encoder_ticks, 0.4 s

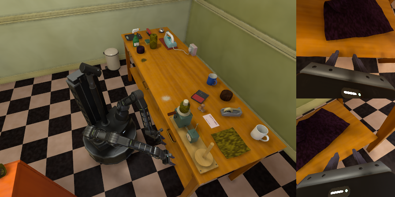R joints -19 63 2 60 -10 28 -17, 742 113 395, 48 41 -78, 63 -77 -1, 52. L joints -21 32 -13 117 -78 40 120, 560 236 356, 40 40 -83, 74 -67 4, 52. Torso joints 22. Camera 908 -446 1823, -42 52 -74, 78 63 0
1831,2762,2070,2729,1934,2370,1853,52,1810,2409,1897,3376,1166,2506,3419,52,22

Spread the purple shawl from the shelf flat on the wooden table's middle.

1853,2829,2117,2660,1935,2359,1789,52,1796,2481,1850,3318,1172,2606,3548,52,22
